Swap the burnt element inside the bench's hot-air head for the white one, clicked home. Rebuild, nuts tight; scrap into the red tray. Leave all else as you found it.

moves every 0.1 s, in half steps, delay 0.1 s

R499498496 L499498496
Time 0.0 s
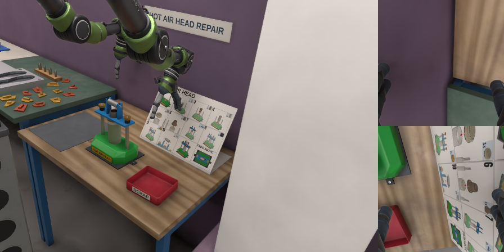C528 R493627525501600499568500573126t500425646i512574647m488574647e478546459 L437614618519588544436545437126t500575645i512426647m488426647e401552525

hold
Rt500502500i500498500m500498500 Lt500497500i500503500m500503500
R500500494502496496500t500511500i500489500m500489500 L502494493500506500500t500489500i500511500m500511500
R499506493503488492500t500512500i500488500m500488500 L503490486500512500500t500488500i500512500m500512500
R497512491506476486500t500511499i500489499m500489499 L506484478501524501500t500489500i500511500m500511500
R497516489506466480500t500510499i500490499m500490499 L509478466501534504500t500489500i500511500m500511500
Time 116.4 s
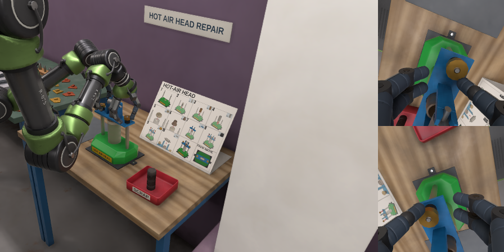C528 R455624494500600501421500439037t500470646i512524646m488523646e423610410 L429623517500600500539500592036t500529646i512476647m488476646e353609468

R453482500t500507499 L485482545t500495499
R484476527t500506499 L487500570t500498499
R531478559t500503499 L492522558
R557498562t500501500 L497530528
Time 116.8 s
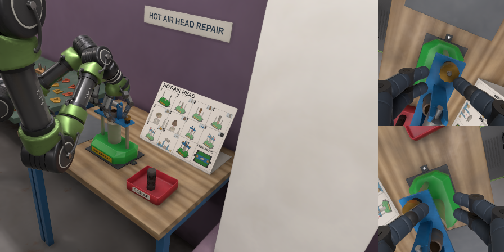C528 R449621494500600500421500439031t500476646i512524646m488523646e422610409 L426621522500600500539500592031t500525645i512476647m488476646e354608470

R549522542t500499500 L500522506
R525528515
hold
R499508496
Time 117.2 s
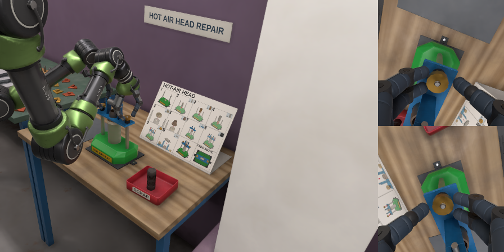C528 R457624501500600500421500438031t500476645i512524646m488523646e424608416 L426625525500600500539500592031t500525645i512476647m488476646e353608471

hold
hold
hold
hold
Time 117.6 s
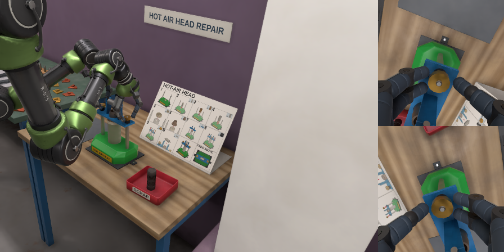C528 R457625501500600500421500438031t500475645i512524646m488523646e424608415 L426625525500600500539500592031t500525645i512476647m488476646e353608470

hold
L505494482
L509492466
L510492452
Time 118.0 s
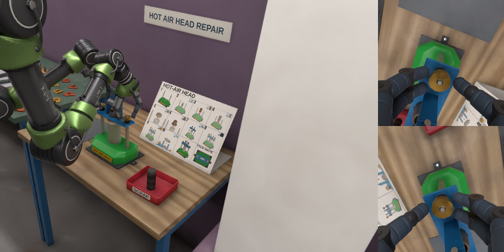C528 R457625501500600500421500438031t500475645i512524646m488523646e424608415 L427624524500600500539500592031t500525645i512476647m488476646e353609470

L503494445
L486498447t500498500
L467498454t500495500
R497498497 L458488471t500493499
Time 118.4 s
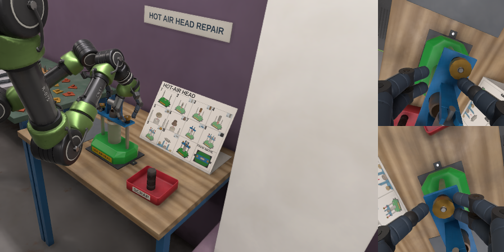C528 R457625501500600500421500438031t500475645i512524646m488523646e424608415 L428623516501600500539500592037t500531646i512476647m488476646e352609468

L461478493t500492499
L486478544
L515488580t500499500
L525512576t500502500
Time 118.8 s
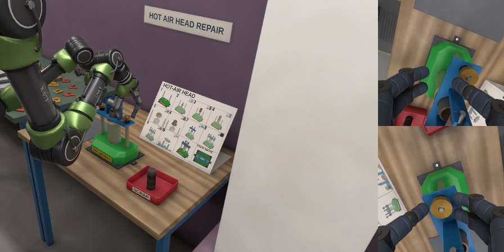C528 R456624501500600500421500438031t500475645i512524646m488523646e424608415 L423621516500600500539500592029t500522645i512476647m488476646e349610467

L517528544
L505528514
hold
hold
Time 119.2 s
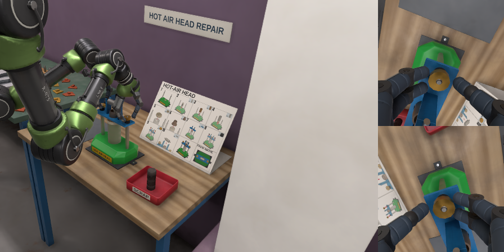C528 R457625501500600500421500438031t500475645i512524646m488523646e424608415 L426624525500600500539501592031t500525645i512476647m488476646e353608470

hold
hold
hold
hold
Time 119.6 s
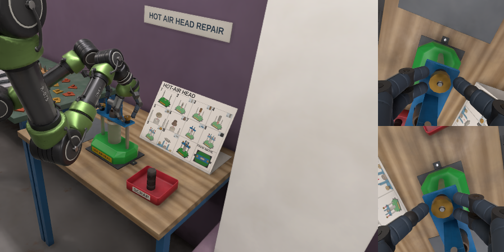C528 R457625501500600500421500438031t500475645i512524646m488523646e424608415 L426625525500600500539500592031t500525645i512476647m488476646e353609470

R497498497500456500500
R497498497500420500500t500504500i500496500m500497500
R500498497501420499500t500505500i500495500m500496500
R501498499503450500500t500505500
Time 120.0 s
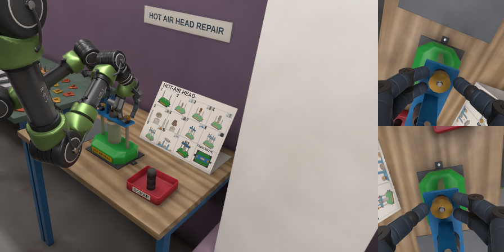C528 R456625501500600499440499420028t500477645i512523646m488522646e425609414 L426625524500600500539500592031t500525645i512476647m488476646e353609470

Rt500504500i500495500m500496500
R499500499500504500500t500501500i500500501m500501500
R497500497500546500500t500509497i500494498m500494498
R497500497500588500500t500518492i500487495m500486495
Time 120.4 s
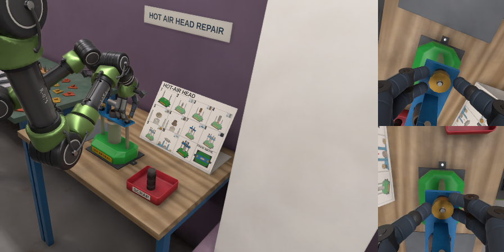C528 R457625501500600500449500414022t500480646i512519647m488521646e425609412 L426625524500600500539500592031t500525645i512476647m488476646e353609470

R499500496500618500500t500522489i500483493m500482493
R500498497500624500500t500516493i500489496m500487496
R499496499499596499500t500505499i500497499m500496499
R499496499499550499500t500498501i500502501m500502501
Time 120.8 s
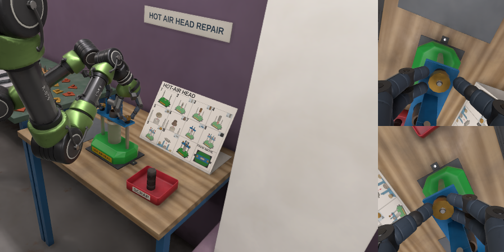C528 R457625501499600500409499459018t500483644i512516646m488519646e424608417 L426625525500600500539500592031t500525645i512476647m488476646e353609470

R499498499499480499500t500497501i500503501m500503500
R497498500500422500500t500496500i500504500m500504500 L499498499500492500500
R497498500501384499500t500496500i500504500 L499498499500458500500
R497498500503376500500t500500501i500497500m500496500 L500498500500424500500t500496500i500505499m500504500
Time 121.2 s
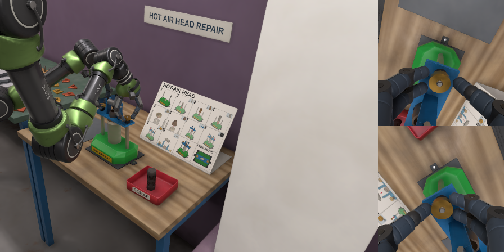C528 R457625501499600499414499449026t500478645i512520646m488522646e424607418 L426625525500600500536500593031t500525645i512476647m488476646e353609470

R500498500504404499500t500499500m500496500 L501498499501428499500t500495500i500506499
R500498500503444500500 L500498500503452500500i500506500m500504500
Rt500501499i500501500 L500498500501482501500t500496500i500504500m500504500
R499498499500502500500t500511497i500494498m500494499 L499498499500504500500t500497500i500499500m500504500
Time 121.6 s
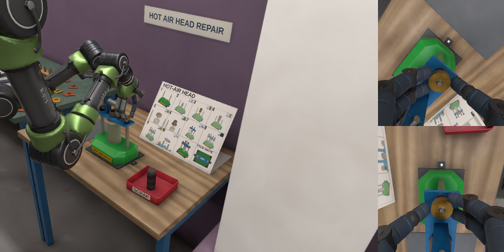C528 R457625501500600500450500413024t500477645i512518647m488520646e425609413 L426625525500600500502500600023t500520645i512481647m488480646e357607471

R499498499500544500500t500520493i500486495m500487496 L499500499500544500500t500493498i500506498m500504499
R500500497500586500500t500521491i500484493m500485494 L499500499500584500500t500486494i500512495m500509496
R500498497500618500500i500485494m500485494 L500500497500614500500t500485493i500514495m500510496
R500498497500624500500t500515494i500488496m500488496 L500498497500620500500t500490496i500510497m500507498
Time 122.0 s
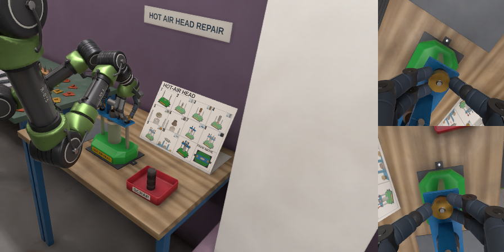C528 R457625501499600500429499430017t500482644i512515646m488518646e425609414 L426625525499600500529501596019t500518645i512481646m488483646e355608471

R500498497500594497500t500505499i500496499m500496499 L500496497501590499500t500497500i500503500m500502500
R499498499500548497500t500499500i500501500m500501500 L499496499501546499500t500502501i500498501m500498501
R499498499500480497500t500497500i500502500m500502500 L499498499500480497500t500503500i500497500m500497500
R499498499500422500500t500496500i500503500m500503500 L497498500500426500500t500504500i500496500m500496500
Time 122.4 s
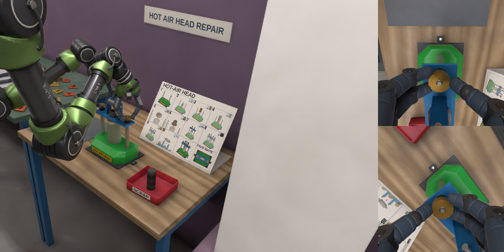C528 R457625501500600500404500470021t500481645i512517646m488519646e424607419 L426625524499600500568500573022t500519645i512480647m488481646e350609470

R499498499500384500500t500497500i500503500m500503500 L499498499500390500500t500504500i500496500m500496500
R500498500503376500500t500498501i500501500m500501500 L499498499501380499500t500501500i500505500m500503500
R499498501503406500500t500508498i500493498m500493498 L499498499503406500500i500505500
R499498501504444499500t500518493i500485495m500485495 L500498500503444500500t500500501i500506500
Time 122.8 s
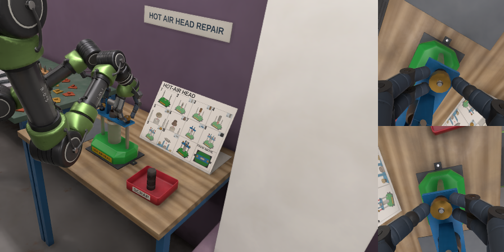C528 R457625501499600499438499422026t500477645i512520646m488522646e425609414 L426625524500600499517501598026t500523645i512479647m488480646e354608471

Rt500524489i500481492m500481493 Lt500498500i500502499m500501500
R499498499501500499500t500521491i500483493 L500498500500502500500t500490497i500507497m500506498
R499498499500544500500m500483494 L500498500500542500500t500482492i500514494m500513495
R500498497499586501500i500483494 L500498500500584500500t500477489i500519492m500518493
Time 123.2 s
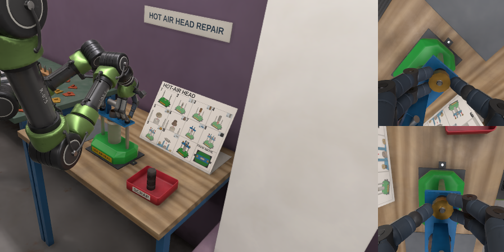C528 R457625501500600500449500414017t500482643i512515645m488517645e425609412 L426625525500600500503500600020t500519645i512482646m488482646e357607471

R500498497499618501500 L500498497500614500500t500482492i500517493m500515494
R500498497500626500500t500515494i500487496m500487496 L500496497500622497500t500489496i500512496m500510497
R499498499500596497500t500505498i500496498m500496498 L500496497500592497500t500496499i500504499m500503499
R499498499500548497500t500499500i500501500m500501500 L499496499501546499500t500501500i500499500m500499500
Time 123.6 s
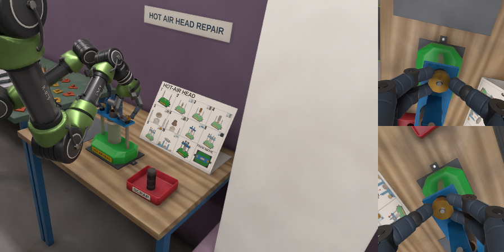C528 R457625501499600500409499459017t500482643i512515646m488518645e424608417 L426625524499600499559501581018t500517644i512483646m488483646e352609470

R499498499501480499500t500498500i500502500m500502500 L499498499501480499500t500502500i500497500m500498500
R499498499500422500500t500498500i500502500m500502500 L497498500500426500500t500503500i500497500m500497500
R499498499500384500500 L497498500500390500500
R499498501501376499500 L499498499501380499500m500498500
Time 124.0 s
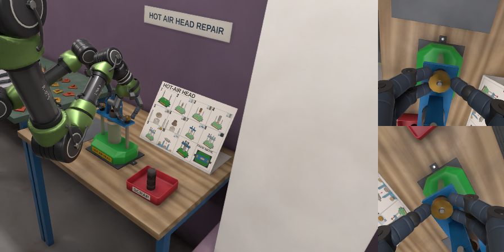C528 R457625501499600499414499449023t500479644i512518646m488520646e424608417 L426625525500600499549501587024t500521644i512480646m488480646e351609470

R499498501504408499500 L499498499503410500500
Li500499500
R499498499503480500500 Lt500501500i500498500m500498500
Rt500501500i500500499 Lt500502501
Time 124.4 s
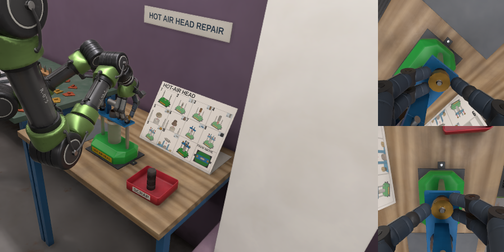C528 R457625501500600500448500415024t500479644i512519646m488520646e425609413 L426625525500600500504500600026t500521644i512479646m488479646e356607471

Lt500503501i500498500
L500500500500500500500m500499501
Ri500499500
Rt500501502i500503501m500497501 L499498499500498500500t500496500i500504500m500504500
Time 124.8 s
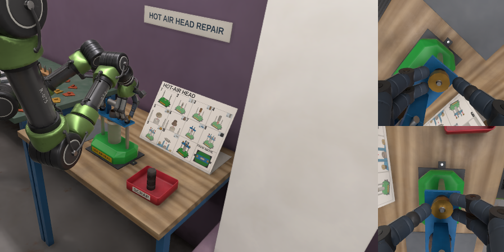C528 R457625501500600500450500414024t500479644i512519645m488520646e425609412 L426625525500600500503500600030t500524645i512477646m488477646e357607471

R499498499500496500500 L499498499500494500500m500505500
Rt500502501i500503501 Li500504500m500505500
Rt500502499i500498500m500499499 L499498499500498500500t500496500i500504500m500499500
R499500499500524500500t500508496i500493498m500494497 L499500499500524500500t500498499i500502499m500502499
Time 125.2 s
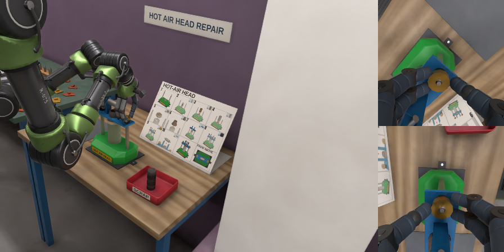C528 R457625501500600500451500413024t500480646i512522646m488519647e425609412 L426625525500600500501500600023t500520645i512480646m488480647e357607471

R499500499500566500500t500510496i500491498m500493497 L500500497500564500500t500491497i500507498m500508497
R500500497499604499500i500492498m500492498 L500500497500600500500t500485493i500513495m500514495
R499498496499626499500t500512496i500492498m500490497 L500498497499622499500
R500498497499612499500t500514495i500491497m500488496 L499498499500608497500t500483493i500513495m500513495
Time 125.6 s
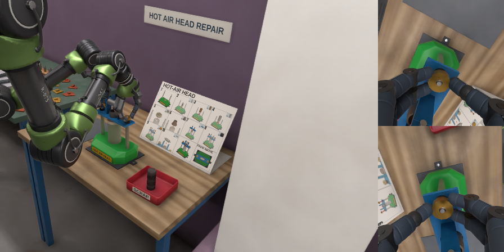C528 R457625501499600500423499437019t500481644i512518645m488518646e425609414 L426625525499600500537501593019t500518644i512482646m488482646e354608471

R499498499501572499500t500517493i500489496m500487495 L499496499500570497500t500481492i500514495m500515495
R499498499501534499500t500519492i500487495m500485494 Lt500479491i500516494m500517494
Rt500521491i500485495m500483494
Rt500522490i500484494m500482493 L499496499501504499500
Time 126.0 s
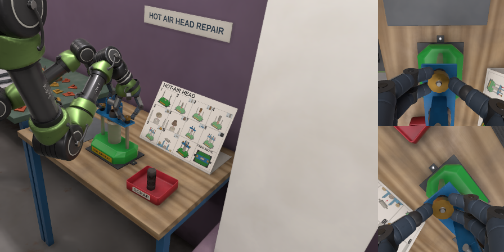C528 R457625501500600501404500472019t500482644i512517645m488518646e424607419 L427625525500600500569501572018t500517644i512482646m488482646e350609470

Rt500521490
hold
Rt500516493i500488495m500486495 Lt500485493i500512495m500514495
Rt500505498i500496499m500495499 Lt500495498i500504499m500505499
Rt500499500i500501500m500501500 Lt500501500i500499500m500499500
Rt500498500i500502500m500502500 Lt500502500i500498500m500498500
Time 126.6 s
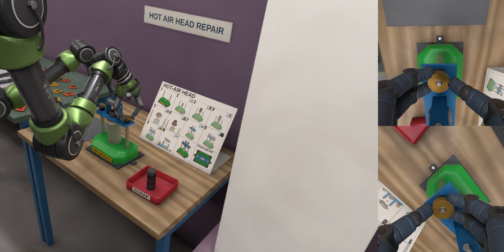C528 R457625501500600500404500472018t500482644i512518645m488518646e424607419 L427625525500600500569500572018t500517644i512482646m488481646e350609470

R499498499
hold
R499498499500494500500t500499500i500502500m500502500 L500500497500494500500t500501500i500498500m500498500
R499498499500458500500 L499500499500460500500
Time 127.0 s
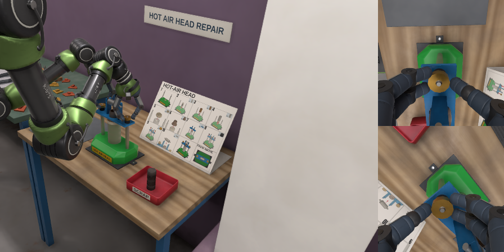C528 R457625501500600501404500473024t500479644i512520646m488520646e424607419 L426625525500600500570500572023t500520644i512480646m488479646e350609470

R499498499500418500500 L497500497499420501500i500499500
R499498499500386500500t500499500m500501500 L497498497500390500500t500502500i500499500
R499498499501378499500t500501501i500498501m500497501 L499498499501382501500t500499501i500503500m500504500
R500498500503406500500t500502501i500497501 L499498499503408500500
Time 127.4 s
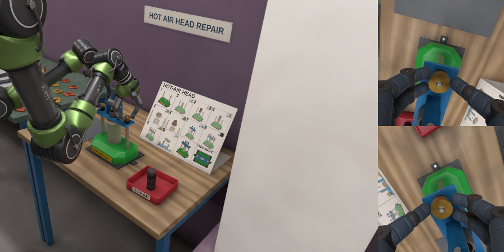C528 R457625501500600499420499440026t500478644i512522646m488521646e424608416 L426625525500600499541501591026t500521644i512479646m488477646e353609470

R500498500503444500500t500498501m500496501 L500498500503444500500t500498501i500503501m500504500
Rt500499500i500499500m500499500 L499498499t500502501i500503501m500504500
R499498499501502499500t500508497i500495498m500494497 L499498499500502500500t500493497i500505498m500506498
R499498499500544500500t500516494i500489496m500489495 L499498499499542501500t500483493i500512495m500513495
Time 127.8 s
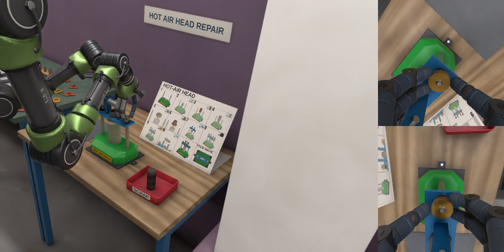C528 R457625501500600500451500413025t500478645i512520647m488519647e425609412 L426625525500600500501500600023t500521645i512481647m488480647e357607471

R500500497500586500500t500521491i500485494m500484493 L500500500499584501500t500476488i500517492m500519492
R500498497500618500500t500519492 L501498499500614500500t500478490i500517493
R497498497500624500500t500520491i500486495m500482493 L499496499501622499500i500519493
R497496500500594497500t500520491m500479491 L497496500503590497500i500521492m500515494
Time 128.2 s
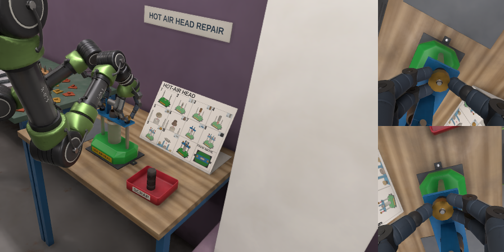C528 R457625501499600500423499436017t500482643i512515645m488519646e424608415 L427625524499600499536501593017t500517643i512481646m488485645e354608471

R497496503500554497500i500490496m500478491 L496496501502552496500m500513495
hold
L496496501
L496496501500504500500
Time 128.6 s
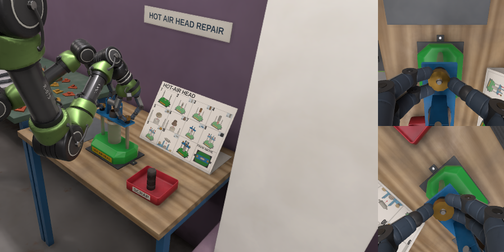C528 R457625500500600500404500471017t500483643i512513645m488519646e424607419 L427625524500600500569500573016t500517643i512481646m488486645e350609470

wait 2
Rt500510496i500495498m500488496 Lt500490497i500511497m500507498
Rt500501500i500499500m500499500 Lt500501500i500501500m500501500
Rt500499500i500501500m500501500 Lt500501500i500499500m500499500
Rt500497500i500503500m500502500 Lt500502500i500498500m500497500
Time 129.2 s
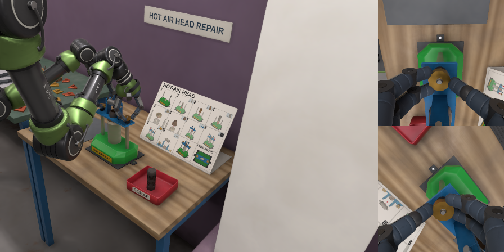C528 R457625500500600500404500472019t500482644i512514645m488521646e424607419 L427625524500600500569500572019t500519644i512480647m488485646e350609470

Rt500497500i500504500m500503500 Lt500503500i500497500m500496500
Rt500492501i500510501m500506500 Lt500508500i500493500m500489500
R497498500t500492501i500513501 Lt500509501m500487500
Ri500513501 Lt500506501m500487500
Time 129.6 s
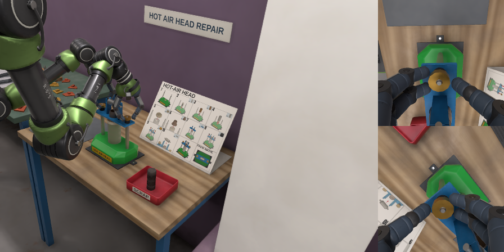C528 R457625501500600500404500473027t500478644i512519645m488524647e424607420 L427625524500600500570500572027t500522644i512477647m488480646e350609470

Rt500496501i500507501m500502500 Lt500503501m500494500
Ri500501501 Lm500500501
R500490497 L500490497
R499474499 L500474497
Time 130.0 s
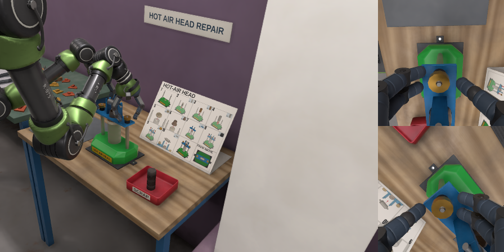C528 R457625501500600500404500473041t500471645i512530647m488528647e424607420 L426625525500600500570500572040t500529645i512472647m488470646e350609470

R500456497i500499500 L496456498t500501500m500501500
R502442493500498500500 L493442498500498500500
R505438482500494500500 L480438500500494500500
R509440466500490500500 L466440502500488500500
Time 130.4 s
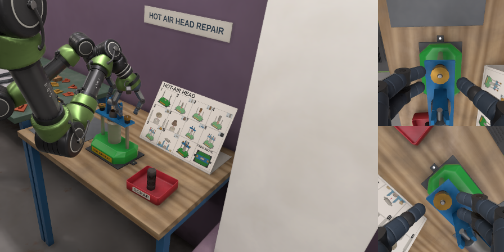C528 R457618500500600500404500472041t500471645i512528647m488528647e425606422 L426618525500600500569500572040t500529645i512472647m488472647e352609472

R517448448500482500500 L445448503500482500500
R524458427500476500500 L425458505500476500500
R529466414500470500500 L409466506500472500500
R532470406500468500500 L401468506501468501500
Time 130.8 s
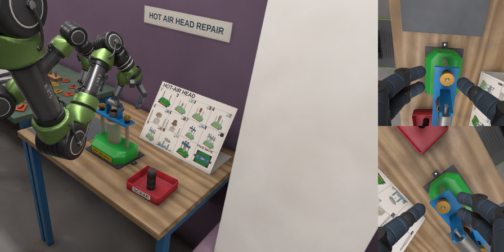C528 R460610492500600501407500462041t500471645i512528647m488528647e426607420 L417610526501600500562500579041t500530645i512472647m488472647e352608473

R532472406500468500500 L401470506500468503500
R530472407500470500500 L402472508500468503500
R527474419499472499500 L414476505499472501500
R523480434499478499500 L431482506500478500500
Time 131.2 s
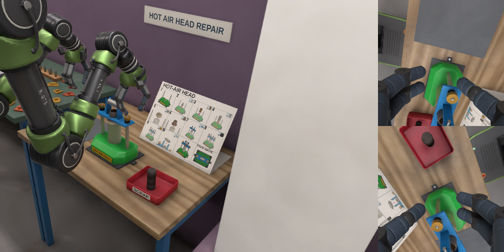C528 R466605477500600501416500446041t500471645i512528647m488528647e426609410 L401605527500600500546500589041t500530645i512472647m488472647e347610471

R515486455499486499500 L455486502500486500500
R508492476500492500500 L474492502
L489496500
hold
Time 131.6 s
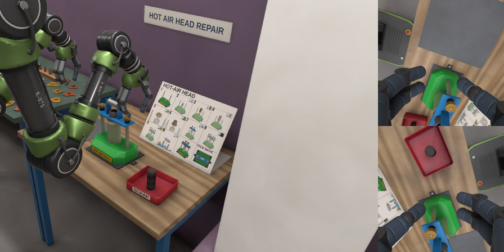C528 R468603470500600501420500439041t500471645i512528647m488528647e427610406 L393603528501600500539500592041t500530645i512472647m488472647e344610470

hold
hold
hold
hold
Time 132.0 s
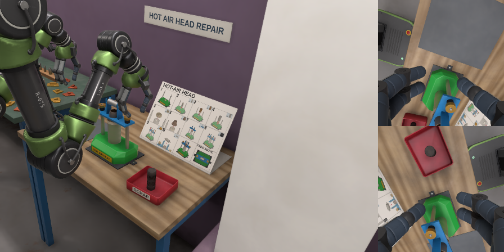C528 R468603470500600500421500439041t500471645i512528647m488528647e427610406 L393603528500600500539500592041t500530645i512472647m488472647e344610471

hold
hold
hold
hold
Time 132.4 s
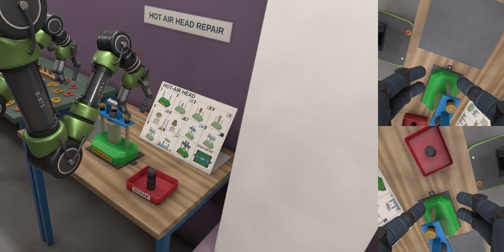C528 R468603470500600500421500439041t500471645i512528647m488528647e427610406 L393603528500600500539500592041t500530645i512472647m488472647e344610471

done
